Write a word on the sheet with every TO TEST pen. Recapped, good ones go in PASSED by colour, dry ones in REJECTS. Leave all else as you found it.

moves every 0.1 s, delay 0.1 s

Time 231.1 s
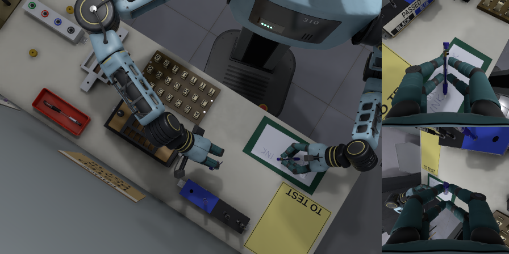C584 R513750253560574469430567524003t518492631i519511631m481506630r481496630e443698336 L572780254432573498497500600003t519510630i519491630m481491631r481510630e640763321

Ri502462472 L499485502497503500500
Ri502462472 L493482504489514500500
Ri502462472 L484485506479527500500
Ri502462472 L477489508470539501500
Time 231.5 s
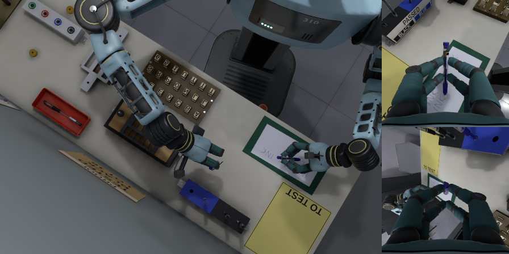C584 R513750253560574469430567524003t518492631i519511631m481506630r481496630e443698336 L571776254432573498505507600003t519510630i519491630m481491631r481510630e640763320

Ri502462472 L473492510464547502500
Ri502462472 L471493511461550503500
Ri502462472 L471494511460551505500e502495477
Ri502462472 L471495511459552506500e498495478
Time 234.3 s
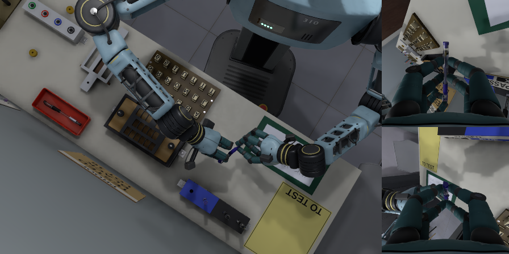C584 R520755258560573468430567524003t519492631i519511631m481506630r481496630e443699336 L536768266431568525522553418003t519510630i519491630m481491631r481510630e634756293

R513509510t500528482i500459469 Lt500473483i500538470r500462470
R514509510
R513509510
R507505504
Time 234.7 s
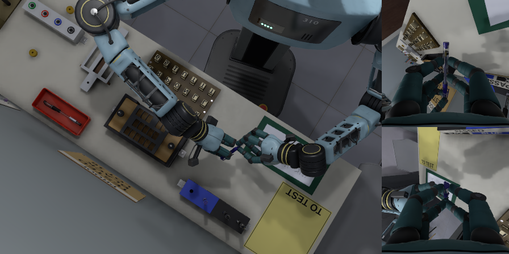C584 R523757260560573468430567524003t519492630i519512631m481506630r481496630e443699336 L536768266430567525522553418003t519510630i519491630m481491631r481510630e634756293

R502501502
R499498500
R496496498
R495496497
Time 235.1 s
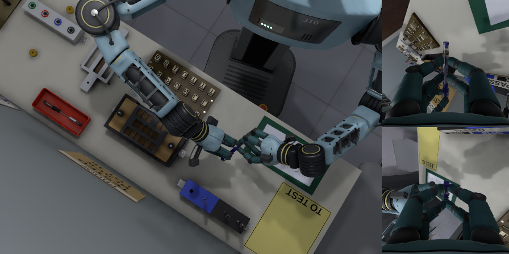C584 R522757260560574469430567524003t519492630i519512631m481506630r481496630e443699336 L535768265430567525521553418003t519510630i519491630m481491631r481510630e634756293

hold
hold
R499498500
hold
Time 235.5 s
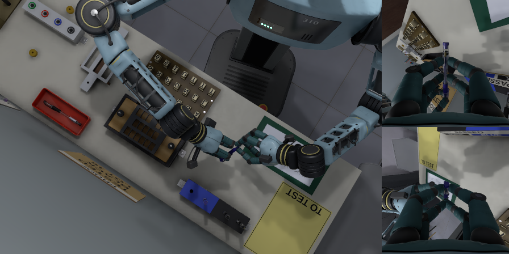C584 R521756259560574470430567524003t519492630i519512631m481506630r481496630e443699336 L535767265430567525522553418003t519510630i519491630m481491631r481510630e633756292

hold
Rt500519490i500470482m500474483r500526482 Lt500476486i500535475m500536474r500465475
Rt500505498i500492497m500493497r500507497 Lt500480489i500531480m500532479r500469480
Rt500498500i500502500m500502500r500498500 Lt500482491i500527484m500528483r500473484
Rt500497500i500503500m500503500r500496500 Lt500484492i500525486m500526485r500476486
Rt500494500i500505500m500507500r500492500 Lt500485493i500523488m500524487r500477488
Rt500493500i500505499r500491500 Lt500486494i500521489m500523488r500479489
Rt500496500i500502499m500506500 Lt500487494m500522488
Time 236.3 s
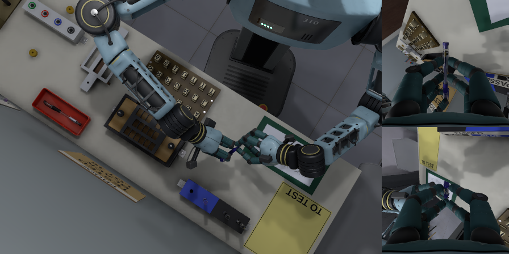C584 R521756259560574469430567524013t519487631i519516632m481511630r481491630e443699336 L535768265430567525522553418003t519510630i519490631m481491631r481510631e633756292

Ri500499499 Li500520489m500521489r500480490
Rt500499500i500499500m500503500r500496500 L500499502501499500500t500487494i500520490
R501500501499501500500 L499496505505495498500i500519490m500520489r500481490
R501500501497502501500 L498493509510490497500t500488494
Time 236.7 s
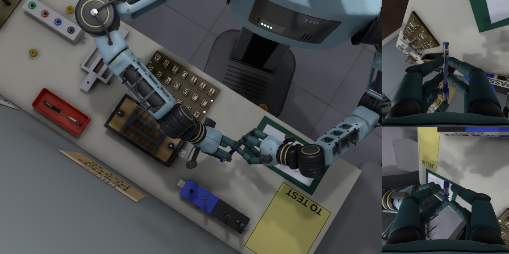C584 R521756259560574469430567524017t519484631i519517631m481515631r481485630e443699336 L535767265430567525522553418004t519510630i519490631m481491631r481511631e633756292

R501500502496504502500 L495490513515485495500m500520490
R501500502495505502500 L493488515518482494500t500488495
R501501502495505502500e499493503 L492486515520481493500i500518491e493503501
R500501502495505501500 L492486513520481494500m500519490r500481491e486505503
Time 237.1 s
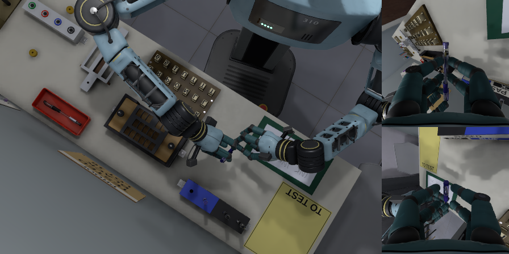C584 R521756259558573464430567524018t519483631i519517631m481516631r481483631e443698337 L534765269430567524536562431004t519511630i519490631m481491631r481511631e632757293

R500500501496504501500 L492487511518484495500
R501500501497503501500t500504500i500495500m500496500r500504500 L493490508514487496500
L496493505
Rt500504500i500495500
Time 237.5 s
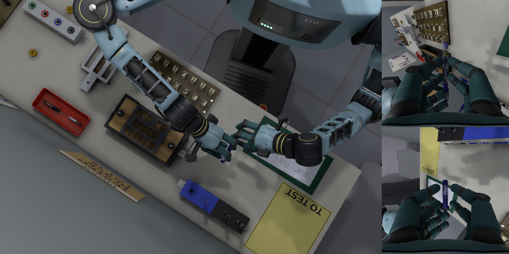C584 R521757259555572458430567525016t519484631i519516631m481516631r481483631e442697338 L531761272430567525552571453004t519511630i519490631m481491631r481511631e628758294

R501499501499500500500t500504500i500495500m500496500r500504500
Rt500504500i500495500m500496500
Rt500499501i500499500r500504501
R501500501t500503499i500494498m500496499r500504499
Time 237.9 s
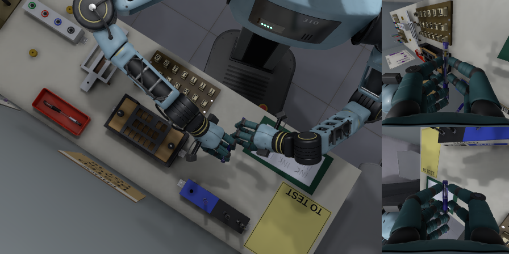C584 R521757259555572457430568524007t519488631i519512632m481512631r481487631e442697338 L530760273430567524554572457004t519511630i519490631m481491631r481511631e627758294

Rt500508496i500487494m500489495r500511495
Rt500513494i500481490m500483491r500517491
Ri500481490m500482491r500518491
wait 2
Lt500492496i500512494m500513494r500487494
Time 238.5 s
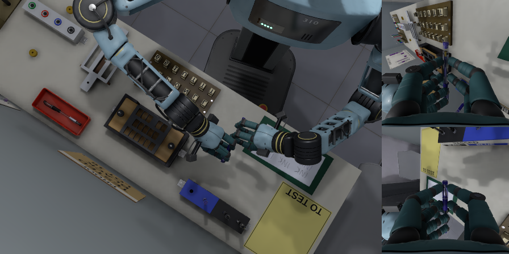C584 R521757259555572457430568524004t519489630i519510631m481510630r481489630e442697338 L530760273430567524554572457005t519511630i519490631m481490631r481511631e627758294

Lt500498499i500503499m500503499r500497499
Lt500502500i500498500m500498500r500502500
Lt500504500i500496500m500496500r500504500
Lt500506500i500493500m500492500r500506500
Lt500506500i500493500m500492500r500506500
Lt500504500m500495500r500504500
hold
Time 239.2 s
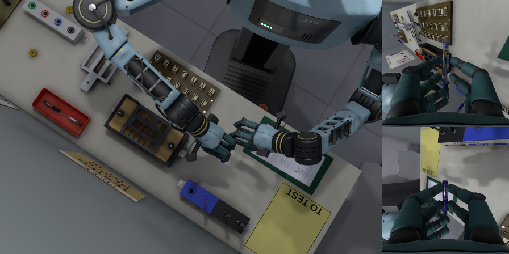C584 R521757259555572457430568524004t519489630i519510631m481510630r481489630e442697338 L530760273430567524554572457017t519517631i519484631m481484631r481517631e627758294

L502498500i500499500
L508493499
R499499500499500501500 L514488497
R496497494494500503500 L517484496
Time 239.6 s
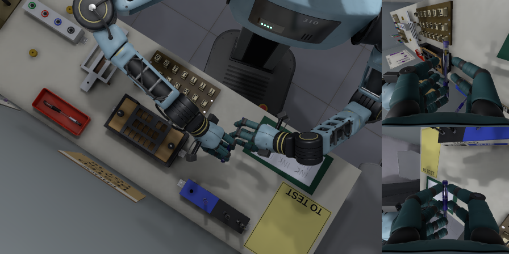C584 R521757259555572457430568524004t519489630i519510631m481510630r481489630e442697338 L532759272430567524554572457021t519519631i519481631m481482631r481519631e627758294

R490495487488500507500 L517484495
R481493476479500513500 L512489497
R474491467472501519500e499507503 Le501498498
R469489460467501523500e499520504 Le500500501
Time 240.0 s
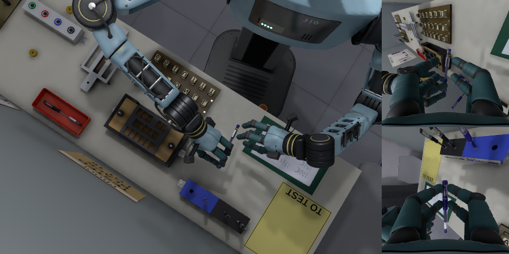C584 R516755253548569446424563514004t519489630i519510631m481510630r481489630e442696339 L536754271430567524554572457021t519519631i519481631m481482631r481519631e630757293

R467487457465502526500e500534504 L501499501
R466487455466503529500e503541501
R465487454467505531500e507545498
R465488455469507532500e511546495
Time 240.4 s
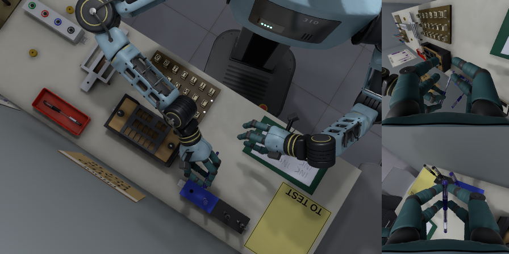C584 R505752239528556422408539495004t519489630i519510631m481510630r481489630e442705340 L537754271430567524554572457021t519519631i519481631m481482631r481519631e630757293

R468491459473508530500e515547494
R475499470480507524500e515542496
R483508480487505516500e515537498
R491516490492503509500e513532501
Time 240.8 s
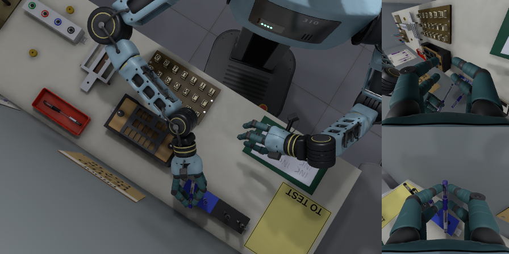C584 R495749225507538408400506495004t519489630i519510631m481510630r481489630e446719338 L537754270430567524554572457021t519519631i519481631m481482631r481519631e630757293

R496519496496502505500e511527503
R499514499
R500507500
hold
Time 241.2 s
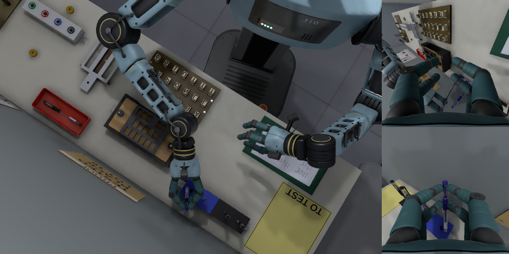C584 R493754223503534406400500497004t519489630i519510631m481510630r481489630e449727339 L537754271430567524554572457021t519519631i519481631m481482631r481519631e630757293

hold
hold
R504500499
R507501498e507509496
R510502496e510512495
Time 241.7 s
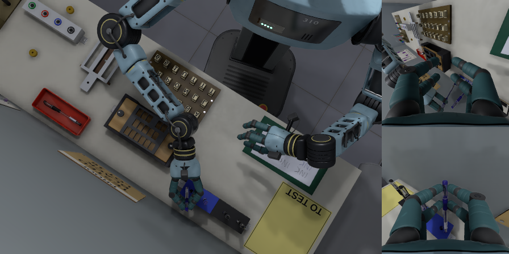C584 R493755223502534406400500498004t519489630i519510631m481510630r481489630e450728339 L537754271430567524554572457021t519519631i519481631m481482631r481519631e630757293

R511503496e511513495
R508505497e509512497
R505506499e508512500
R502506500499500499500
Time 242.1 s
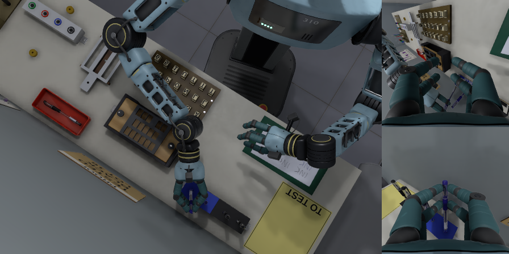C584 R496756222502534406400500498004t519489630i519510631m481510630r481489630e453732337 L537754271430567524554572457021t519519631i519481631m481482631r481519631e630757293

R500505501
R500503501
hold
hold
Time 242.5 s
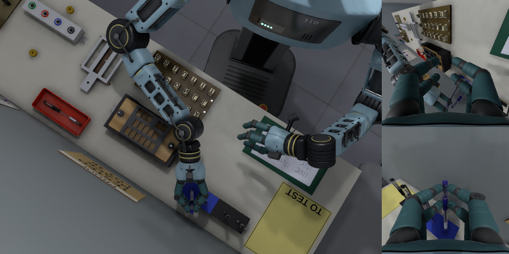C584 R496758221503533406400501497004t519489630i519510631m481510630r481489630e454735338 L537754271430567524554572457021t519519631i519481631m481482631r481519631e630757293

R500500500e503505500
R500500499e505507500
R501500498499500500500e506509500
R501499499498500500500e507511502
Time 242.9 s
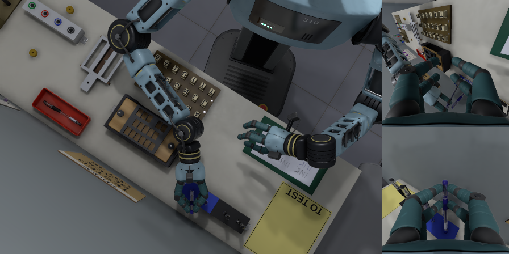C584 R496758221503533406400501498004t519489630i519510631m481510630r481489630e455736338 L537754271430567524554572457021t519519631i519481631m481482631r481519631e630757293

R501499504493500500500e509518510
R501498509489500500500e513526520
R500499516484500500500e519535531
R500499520481501499500i500483492r500517491e528542540
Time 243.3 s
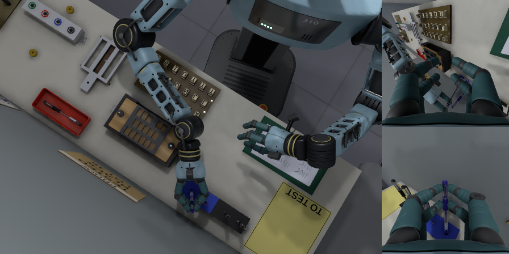C584 R496757222503526403400501497004t519489630i519510631m481511630r481489630e457741341 L537754271430567524554572457021t519519631i519481631m481482631r481519631e630757293

R500501523479501499500e541548546
R499502524479501499500e552548547
R498504519485501500500e545535536
R498504512
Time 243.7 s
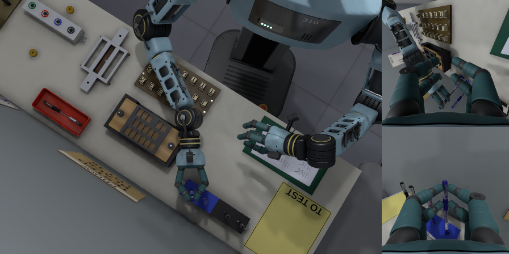C584 R496757230503502400400501497005t519489630i519510631m481511630r481490630e472758358 L537754271430567524554572457021t519519631i519481631m481482631r481519631e630757293

hold
hold
hold
hold
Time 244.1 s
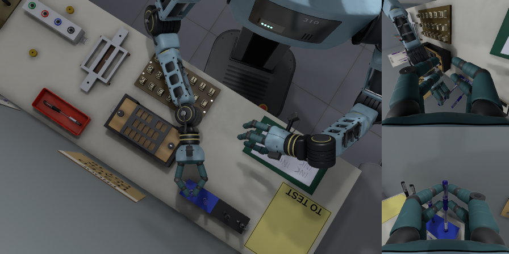C584 R496758231502500400400500498004t519489630i519510631m481511630r481489630e475760360 L537754270430567524554572457021t519519631i519481631m481482631r481519631e630757293

hold
R501504501
R501509501
R500514501e520509505
R501517501
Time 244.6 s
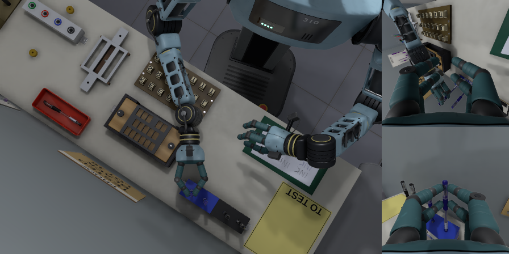C584 R496759231502499400400500498004t519489630i519510631m481511630r481489630e477760360 L537754271430567524554572457021t519519631i519481631m481482631r481519631e630757293

R501517502
R501516502t500508497i500486494m500486494r500513494
R501511502t500503499i500495498m500495498r500504498
Rt500499500i500501500m500501500r500499500
